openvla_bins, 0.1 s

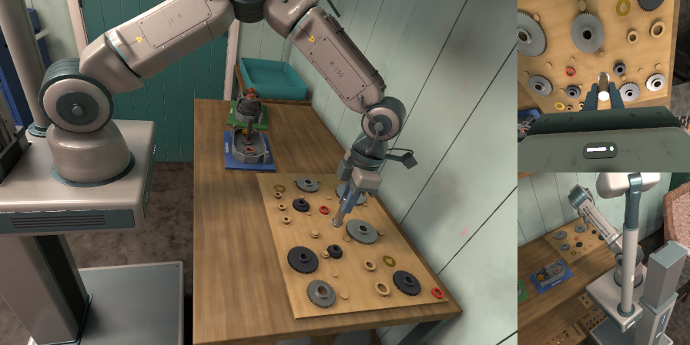R 205 74 672, -14 79 59, 0 60 -80, 19. Base. Camera 1341, 15 -79 -59

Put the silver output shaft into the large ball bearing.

118 117 140 129 120 123 0 128 128 128
